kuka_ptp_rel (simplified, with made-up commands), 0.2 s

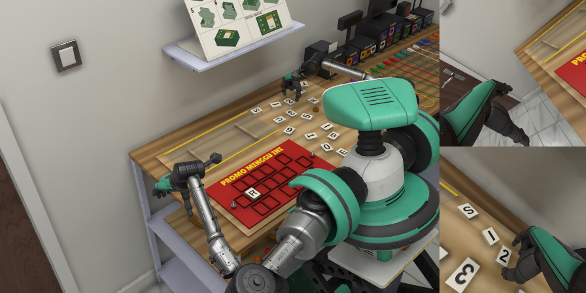R joints 96 55 -77 72 73 -60 18, 691 -365 889, 0 0 -100, 100 1 0, 34, tips 15 13 124, 15 81 125, 6 43 74, -10 40 66, -22 39 59. L joints 102 108 -70 126 90 -71 20, 419 414 981, -1 0 -100, -100 0 1, 96, tips 15 12 123, 21 -106 124, 4 -106 125, -13 -107 122, -28 -104 102. Torso joints 164. Base. Camera -387 874 1898, 62 -48 -62, -64 -77 -5

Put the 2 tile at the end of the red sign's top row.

R: PTP_REL {A1 -0.38, A2 -0.30, A3 -0.09, A4 -0.18, A5 -0.26, A6 0.42, A7 0.23}
R: GRIP(34.5)
